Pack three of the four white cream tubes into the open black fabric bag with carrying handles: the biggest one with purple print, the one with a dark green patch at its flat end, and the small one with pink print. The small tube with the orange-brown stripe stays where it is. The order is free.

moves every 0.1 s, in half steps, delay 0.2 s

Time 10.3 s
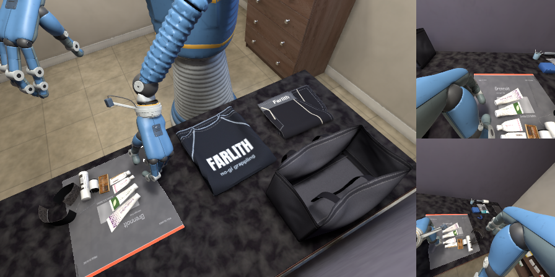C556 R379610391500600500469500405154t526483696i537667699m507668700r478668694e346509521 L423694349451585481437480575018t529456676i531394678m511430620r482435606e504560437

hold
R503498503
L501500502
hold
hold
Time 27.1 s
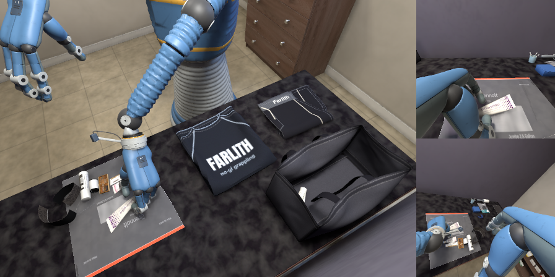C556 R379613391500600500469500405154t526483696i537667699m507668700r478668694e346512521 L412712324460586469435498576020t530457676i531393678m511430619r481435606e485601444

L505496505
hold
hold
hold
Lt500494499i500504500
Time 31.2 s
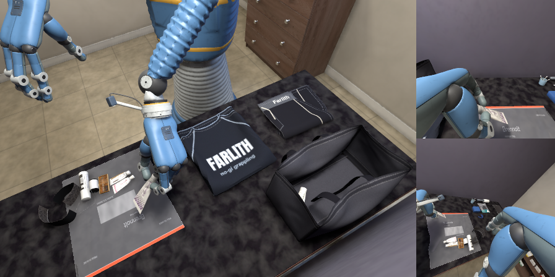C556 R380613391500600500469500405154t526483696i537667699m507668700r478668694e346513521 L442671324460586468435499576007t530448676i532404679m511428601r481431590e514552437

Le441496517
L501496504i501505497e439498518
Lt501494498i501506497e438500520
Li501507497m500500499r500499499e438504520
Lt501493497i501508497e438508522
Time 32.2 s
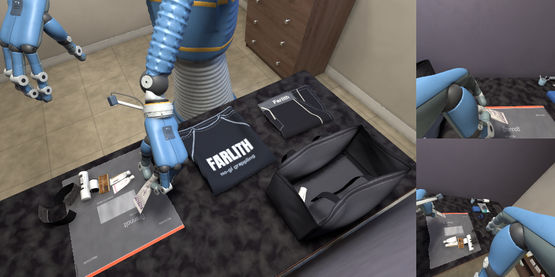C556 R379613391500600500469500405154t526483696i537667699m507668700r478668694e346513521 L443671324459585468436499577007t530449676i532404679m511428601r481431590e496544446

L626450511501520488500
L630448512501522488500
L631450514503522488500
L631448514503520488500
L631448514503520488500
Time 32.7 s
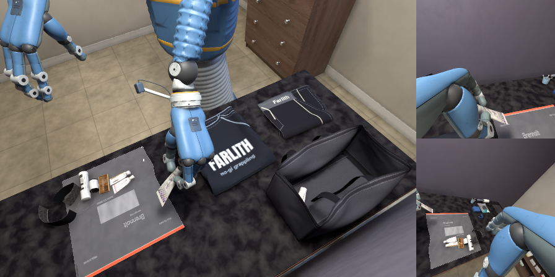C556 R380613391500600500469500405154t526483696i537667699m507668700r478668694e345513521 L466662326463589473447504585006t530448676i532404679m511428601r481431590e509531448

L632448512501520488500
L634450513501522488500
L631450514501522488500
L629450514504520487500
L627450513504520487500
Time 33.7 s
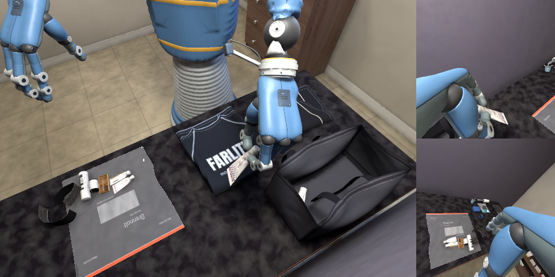C556 R380613391500600500469500405154t526483696i537667699m507668700r478668694e345513521 L521641330472595486479508597006t530448676i532404679m511428601r481431590e547512458

L634476513499520487500e551516498
L634484513499520487500e552522492
L632490510499518487500e557530489
L634496511501518488500e560536488
L634500513501518488500e560544486
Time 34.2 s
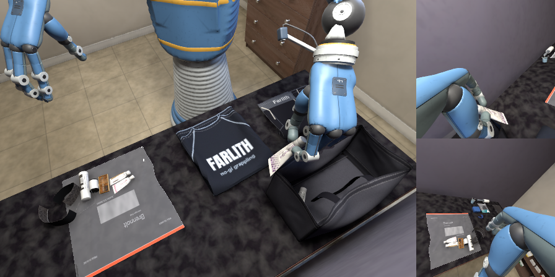C556 R380613391500600500469500405154t526483696i537667699m507668700r478668694e345513521 L550635332479597490495509600006t530448676i532404679m511428601r481431590e561511461

L635506513501518488500e561548484
L632510512499518487500e563554483
L632516512499518487500e564560481
L620534511499516489500e561570476
L601564512500512492500
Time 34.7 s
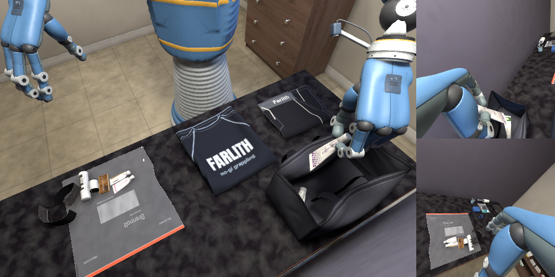C556 R380613391500600500469500405154t526483696i537667699m507668700r478668694e345513521 L580636334486599494511507599006t530448676i532404679m511428601r481431590e576517462

L570594509500508494500
L538616507
L515624504
L501620504
L496610505
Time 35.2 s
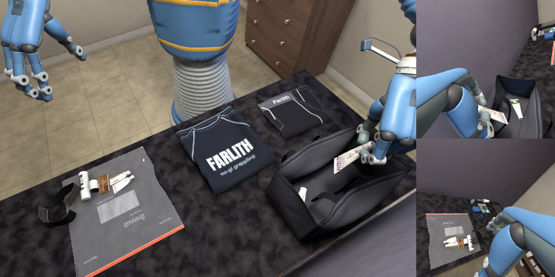C556 R380613391500600500469500405154t526483696i537667699m507668700r478668694e345513521 L600652335491600496521506598006t530448676i532404679m511428601r481431590e589532458

L496596505
L497580503
L497566503e507566477
L495550503
L493534502
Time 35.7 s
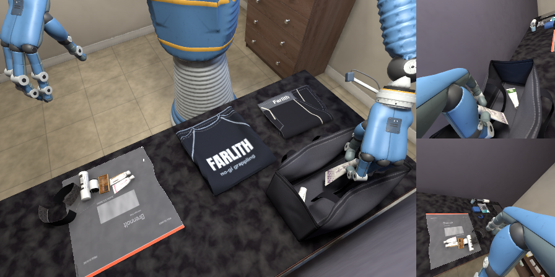C556 R380613391500600500469500405154t526483696i537667699m507668700r478668694e345513521 L601676336492600496521505598006t530448676i532404679m511428601r481431590e596547454

L495520503
hold
Lt501493497i501508496
Lt501496498i501505497
Lt501497499i501504498
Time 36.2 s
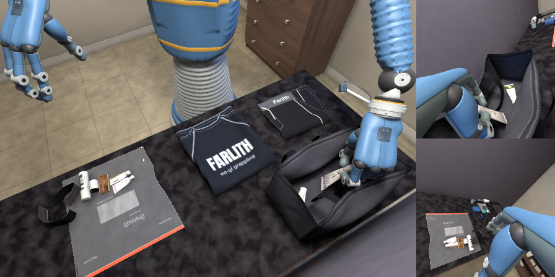C556 R380613391500600500469500405154t526483696i537667699m507668700r478668694e345513521 L601685335492600496521506598006t530448676i532404679m511428601r481431590e598553453

Lt500496499r500501501
Lm500500501
hold
hold
L497492503
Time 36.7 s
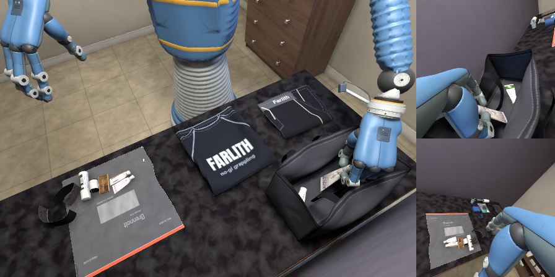C556 R380613391500600500469500405154t526483696i537667699m507668700r478668694e345513521 L600685335492600495521506598007t530449676i532404679m511428601r481432591e598553453

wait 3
Lt500497499
Lt500499499i500501499
Lt500501500i500499500
Lt500502500i500498500
Lt500504500i500495500m500500501r500500501
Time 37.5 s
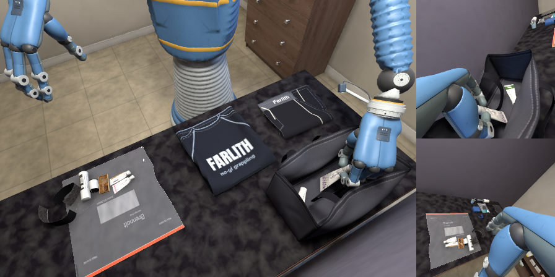C556 R380613391500600500469500405154t526483696i537667699m507668700r478668694e345513521 L600684335492600495521506598007t530449676i532404679m511428602r481432591e598552453

Lt500504500i499493500m500502508r500502507
Lm500500509r500502508
Lm500500510r500501509
Lm500501509r500502508
Lm500501507r500502506
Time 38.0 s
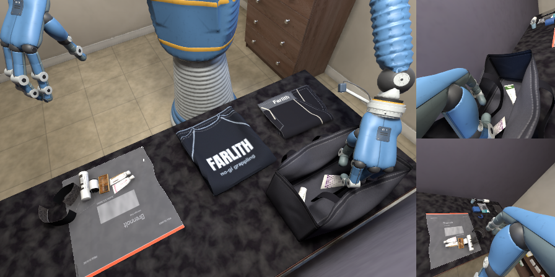C556 R380613391500600500469500405154t526483696i537667699m507668700r478668694e345513521 L600684335492600495521506598014t530453676i532397679m511429609r481434597e598552453

Lm500501504r500501504
Lm500500502
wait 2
L499492504
L499490504
L499486504
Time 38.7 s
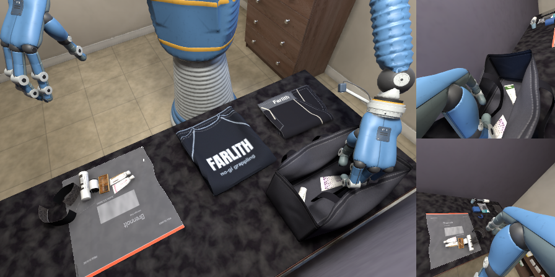C556 R380613391500600500469500405154t526483696i537667699m507668700r478668694e345513521 L600684335492600495521506598015t530454676i531396679m511430619r481435606e598552453

L499478504
L499464504
L501442504
L499418504
L484396506
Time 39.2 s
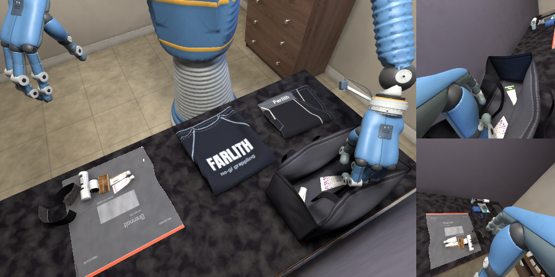C556 R380613391500600500469500405154t526483696i537667699m507668700r478668694e345513521 L600681335492600495521507598015t530454676i531396679m511430619r481435606e598550454

L464384509501496502500
L430400511505492505500
L402426514506488508500e420436488
L379460518507486510500e416450482
L368480517506484510500
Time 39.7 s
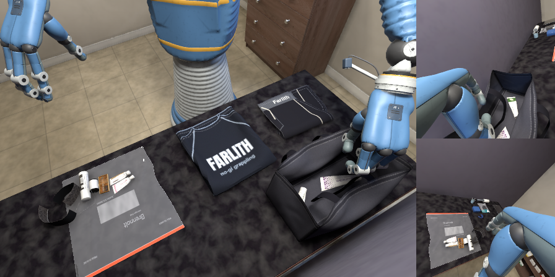C556 R380613391500600500469500405154t526483696i537667699m507668700r478668694e345513521 L593661336489599494517508598015t530454676i531396679m511430619r481435606e593535458

L365490520506484510500
R499496504 L363492519506484510500
L363490519505484512500
L363490519505484512500
L365496520505484512500
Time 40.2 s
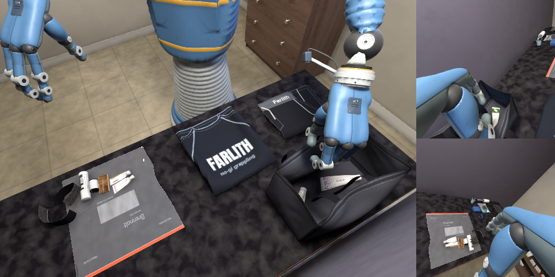C556 R380613391500600500469500405154t526483696i537667699m507668700r478668694e345513521 L565658339483598496504505600015t530454676i531396679m511430619r481435606e580524459

R499498504 L365498520505484512500
L365504520504484514500
L365506520504482514500
L365512520504482514500
L365516520504482514500
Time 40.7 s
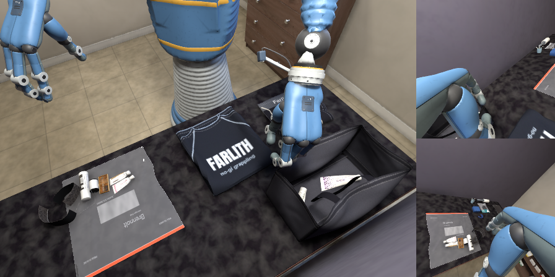C556 R380613391500600500469500405154t526483696i537667699m507668700r478668694e345513521 L535658343475597496490501600015t530454676i531396679m511430619r481435606e567518457

L365520520504482514500e433522466
L367524521504482514500e438528464
L370528519504482514500e442536463
L371534522506482514500e443544461
L372538520504480514500e443550459
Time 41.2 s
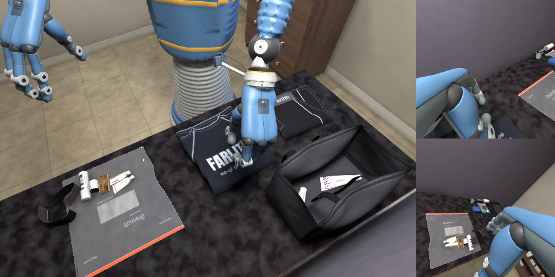C556 R380613391500600500469500405154t526483696i537667699m507668700r478668694e345513521 L506662346467594495476496597015t530454676i531396679m511430619r481435606e556519453

L374540520504480514500
L372542520504480516500
L374544520504480516500
L374548520504482516500
L374548518502482513500
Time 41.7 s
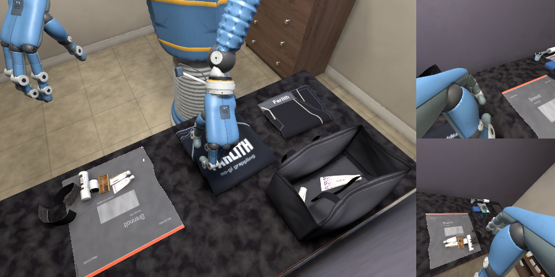C556 R380613391500600500469500405154t526483696i537667699m507668700r478668694e346513521 L478671350459591493462489592015t530454676i531396679m511430619r481435606e544527446

L376550521503484511500
L376552519503484511500
L378556519501488511500
L379558518502490509500
L382558519500492506500
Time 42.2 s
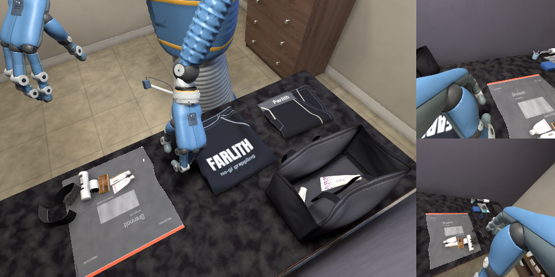C556 R380613391500600500469500405154t526483696i537667699m507668700r478668694e346513521 L451682353452587490451483585015t530454676i531396679m511430619r481435606e527538441

L389556516500492506500
L404550516
L420542513499496504500
L439530510
L457522506
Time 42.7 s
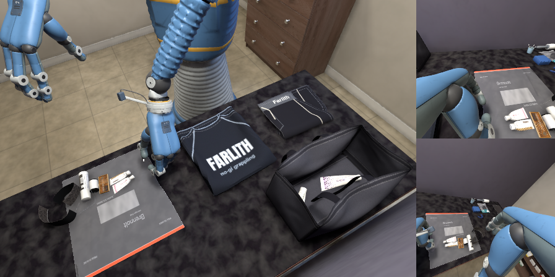C556 R379613391500600500469500405154t526483696i537667699m507668700r478668694e346513521 L427695356449586489447479582015t530454676i531396679m511430619r481435606e508553439

L478512504
L493504502
hold
hold
hold
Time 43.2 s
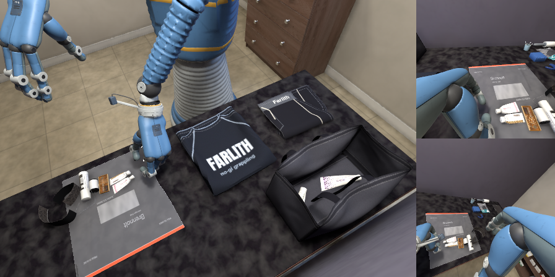C556 R379613391500600500469500405154t526483696i537667699m507668700r478668694e346513521 L419700357449585488446479582015t530454676i531396679m511430619r481435606e501560439

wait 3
L506498502
hold
L506498502
hold
hold
L497508497t499495500i500506500
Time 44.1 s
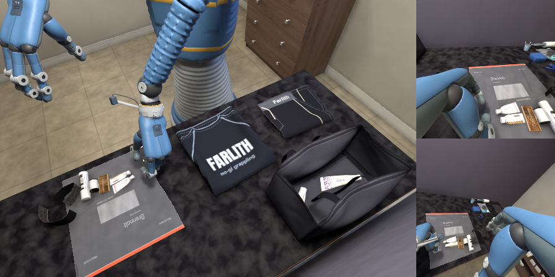C556 R379613391500600500469500405154t526483696i537667699m507668700r478668694e346513521 L420700357449585488447479582015t530454676i531396679m511430619r481435606e501559439

L488518492499498502500
L479532486i501506500
L472540482t500498500i500504500
L472540482t500498500
L473536484t500497500
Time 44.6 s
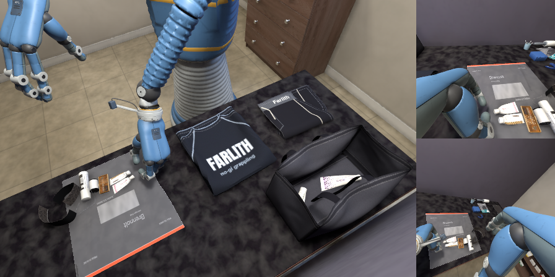C556 R379613391500600500469500405154t526483696i537667699m507668700r478668694e346513521 L417704355448585488446479582007t529449676i532403679m511430619r481435606e499563439

L479528488t500501499i500501499
L480520490t501498499i501503498m500500498r500500499
L486514492t500498500i500500499m500500501r500500501
L491508493i500499500
L496504499r500500501
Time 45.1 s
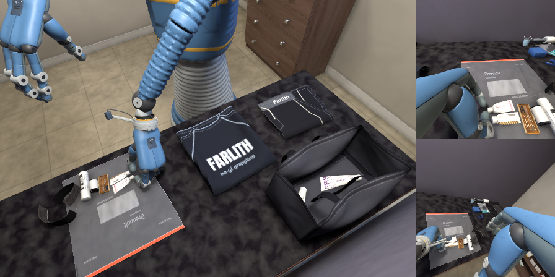C556 R379613391500600500469500405154t526483696i537667699m507668700r478668694e346513521 L411711351448585488446478581003t530447676i533406678m511430618r481435606e495575439

hold
L501496502
hold
hold
Lt500496500i500504501
Lt500495500
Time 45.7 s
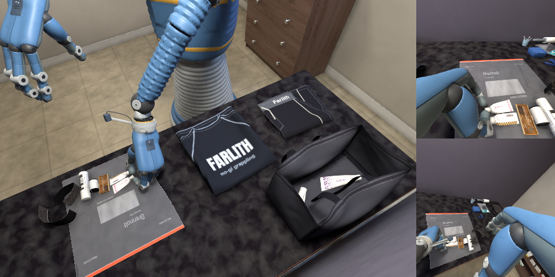C556 R379613391500600500469500405154t526483696i537667699m507668700r478668694e346513521 L410712350448585488446479581002t529445676i532404678m511430620r481435607e493577439

Li500505500
Lt500501500i500502500
Lt501499499i501503498m500500499r500500499
Lt501498498i501504498m500500495r500500496
Lt501496498m500501495r500500495
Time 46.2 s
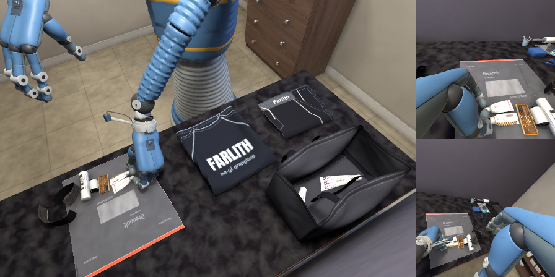C556 R379613391500600500469500405154t526483696i537667699m507668700r478668694e345513521 L410712350448585487446479581000t529442676i533408679m511430620r481435607e493577439

L501486504t500497499m500501495r500500495
L501476502m500500495r500499496
L499458502t500496499i500503499r500499496
L500442500t500495498i500504498m500500496r500499496
L497422497i501505498m500500496r500499496
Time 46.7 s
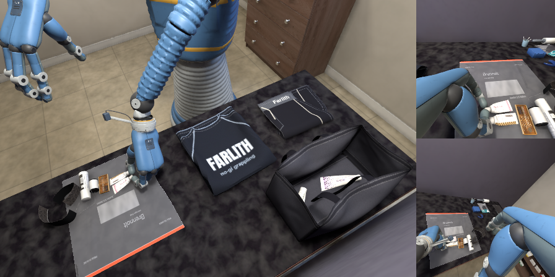C556 R379613391500600500469500405154t526483696i537667699m507668700r478668694e346513521 L410711350448584487446479581000t530442676i533409678m511430612r481435600e493576439

L499408496t501494498m500500496r500499496
L523396494i501506497m500499496r500499496
L552392494t501493497i501507497m500499496r500499497
L585400495m500499496r500498497
L605412495
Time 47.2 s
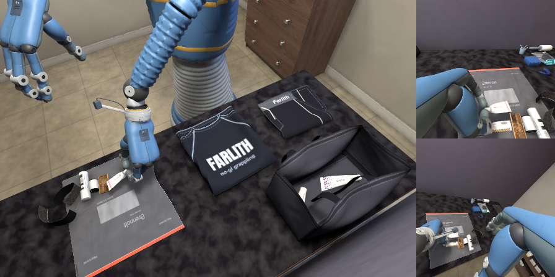C556 R379613391500600500469500405154t526483696i537667699m507668700r478668694e346513521 L411693349448584487446479581000t530441676i533409679m511430606r481433593e497565439

L616424495m500499498r500499498
L613430497
L598440499
L579452500
L549470502
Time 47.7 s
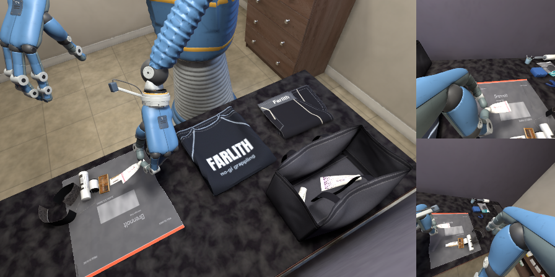C556 R380613391500600500469500405154t526483696i537667699m507668700r478668694e345513521 L432676347448584486446479582000t530441676i533409679m511428602r481431590e515546439

L525484501
hold
Lt501494497i501505497m500500499
Lt501496498i501503499
Lt500497498m500500501r500500501
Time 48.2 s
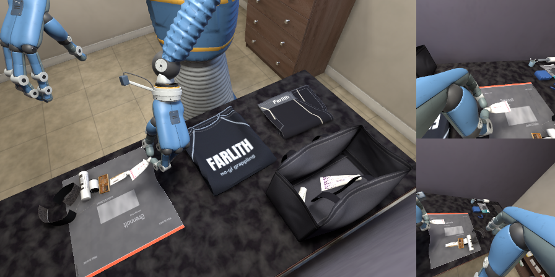C556 R380613391500600500469500405154t526483696i537667699m507668700r478668694e346513521 L440671347448584487446479582000t530441676i533409679m511428602r481431590e524540440

Lm500500502r500501502
Li500503499m500501503
L501498504r500501502
hold
hold
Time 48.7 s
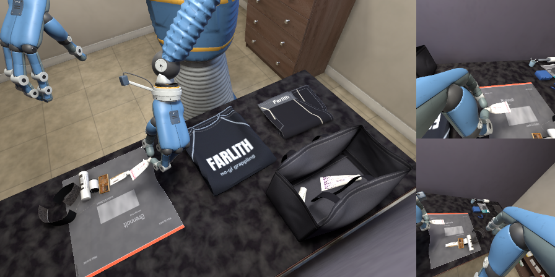C556 R380613391500600500469500405154t526483696i537667699m507668700r478668694e346513521 L440671347448584487446479581000t529442676i533409679m511429604r481432592e524540440

hold
L501496504
hold
hold
hold
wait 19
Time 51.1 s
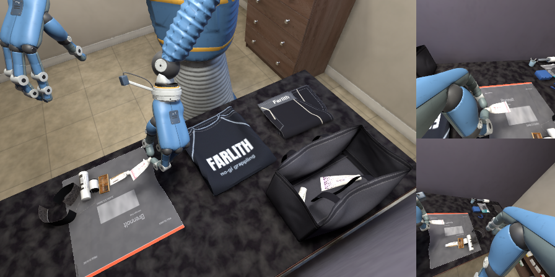C556 R380613391500600500469500405154t526483696i537667699m507668700r478668694e345513521 L440671347448584488446479581000t529442676i533409679m511429604r481432593e524540440

hold
hold
L523488500502496499500
L547478495505492497500
L580466487509486496500t501496499m500500501
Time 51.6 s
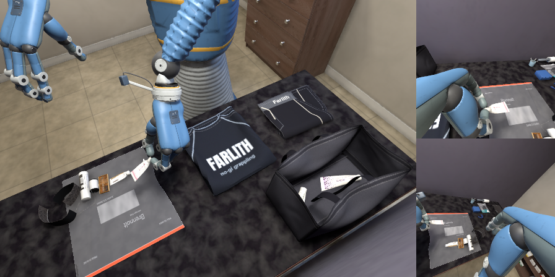C556 R380613391500600500469500405154t526483696i537667699m507668700r478668694e345513521 L440671347448584488446479581000t529442676i533409679m511429604r481432593e524540440

L602458485514484496500t502495498i501504498m500499500r500500499
L615454483516482496500t502494498m500499498r500499498
L621450482516482494500i501505498
L624450481516480494500t501493497i501506497m500500498
L626450482516480494500r500500499
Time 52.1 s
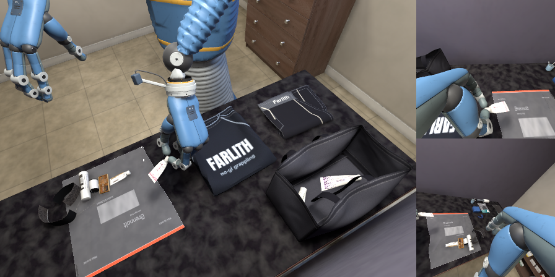C556 R380613391500600500469500405154t526483696i537667699m507668700r478668694e345513521 L459664344452587488437475573000t530442676i533409679m511428603r481432591e535536441

L626450480516480494500m500500499
L626450482516480494500
L624448479516480494500e546512500
L624450481517480492500
L624450481515480492500
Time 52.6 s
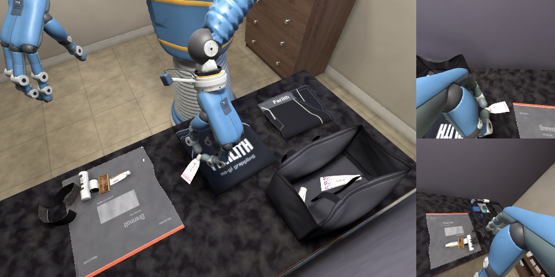C556 R380613391500600500469500405154t526483696i537667699m507668700r478668694e345513521 L486654339456590492426469559000t529441676i533409679m511428602r481432590e552534443

L624450481515480492500
L626452480514480494500
L628458480514480494500
L629464478514480494500
L631472479515480492500
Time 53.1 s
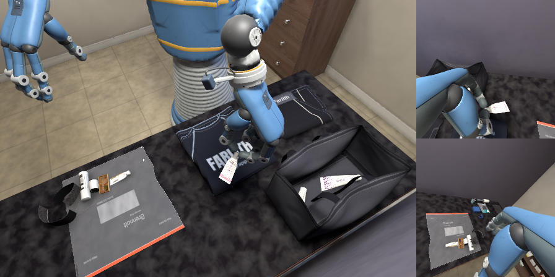C556 R380613391500600500469500405154t526483696i537667699m507668700r478668694e345513521 L513645334461592496417466544000t529441676i533409679m511428602r481432590e563534446

L631480479515480492500
L632488481514482494500e489550472
L632498481512482493500
L632508481510484493500
L626526482510484493500
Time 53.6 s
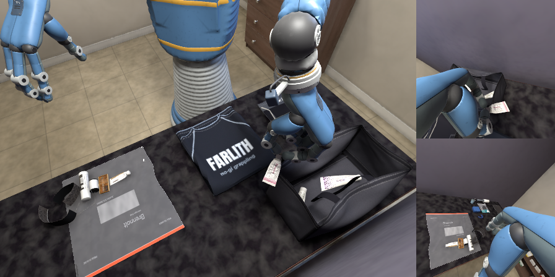C556 R380613391500600500469500405154t526483696i537667699m507668700r478668694e345513521 L542641330464593502410465527000t529441676i533409679m511428602r481432590e568540444

L616548485509486492500
L586578489506488493500
L557604495504492495500
L527622499
L512630503
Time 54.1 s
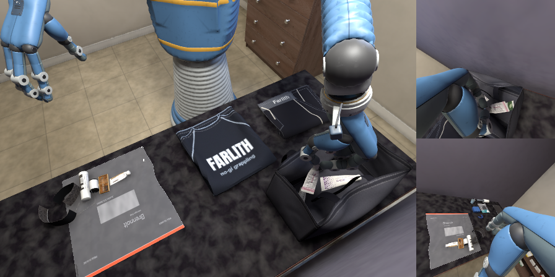C556 R380613391500600500469500405154t526483696i537667699m507668700r478668694e345513521 L566650325467594506407466515000t529441676i533409679m511428602r481432590e568553439

L501626504
L498618506
L498604506
L498588506
L498572506
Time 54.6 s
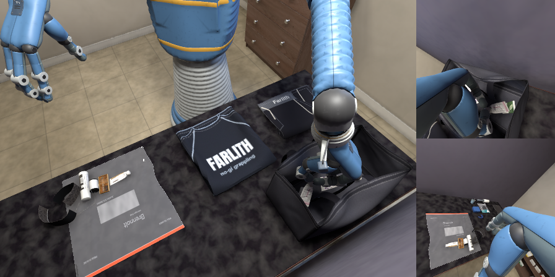C556 R380613391500600500469500405154t526483696i537667699m507668700r478668694e345513521 L568678325467594507407467514000t529441676i533409679m511428602r481432590e566569435

L498556508
L498540508
L498526506
Lt502493497i501505498
L498502506t502495498i500503499
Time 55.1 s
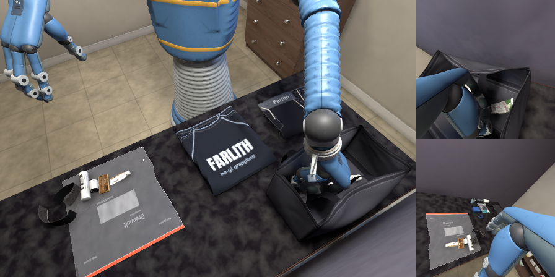C556 R380613391500600500469500405154t526483696i537667699m507668700r478668694e345513521 L568692325468594506407467514000t529441676i533409679m511428602r481432590e565579433

Lt502496498m500500501r500500501
Lt500497499i501504498m500500502r500500502
Lm500500503r500501502
Lr500501502
hold
